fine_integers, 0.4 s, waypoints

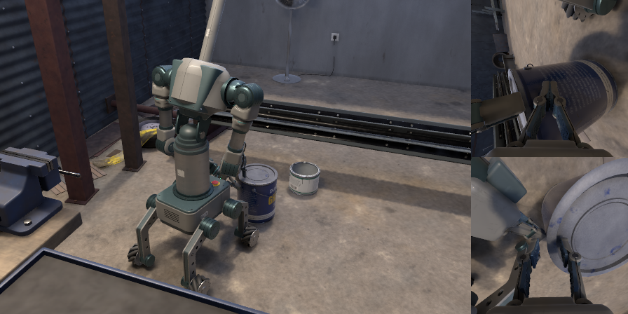R 378 -24 292, 12 -5 -99, 92 -36 13, 36. L 361 -20 230, 22 -83 -51, -14 49 -86, 0. Base. Camera -1263 -1096 1485, 73 49 -48, 56 -83 1
37840,-2426,29170,25038,17052,1069,3622,36140,-2020,22951,-3573,26078,-14781,0,0,0,0

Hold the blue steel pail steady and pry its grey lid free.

38238,-2574,29125,25046,17050,1088,3600,36151,-2038,22944,-3576,26078,-14782,0,2,-1,0
